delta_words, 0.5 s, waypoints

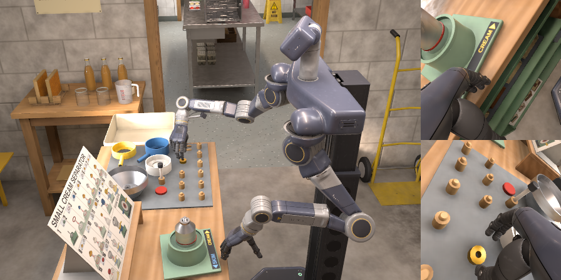R -154 1034 1718, 0 100 -1, -24 -1 -97, 48, tips 15 15 124, 24 78 126, 6 78 126, -10 41 66, -21 39 59. L 92 1055 1070, 23 97 -6, 90 -23 -37, 96, tips 15 12 123, 21 -106 124, 4 -106 125, -13 -107 122, -28 -104 102. Base. Camera 1093, -1 49 87, 100 2 0

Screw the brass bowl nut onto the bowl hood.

R left 1 down 18 away 3 tipaway 0 open 1t500500500r500500499l500500500 L right 0 B500500500
